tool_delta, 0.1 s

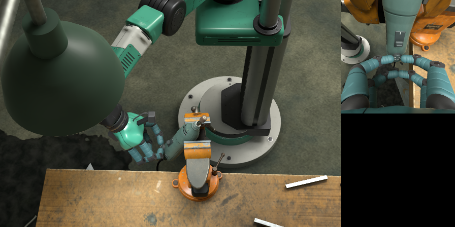R -75 1154 586, 57 81 -12, 1 -15 -99, 12, tips 18 -15 131, 18 13 131, -18 6 130, -18 -6 130. Camera 1180, -3 85 52, 100 3 0

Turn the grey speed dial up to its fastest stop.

R501503501491502484488t500504498i500494497m500496498r500504498
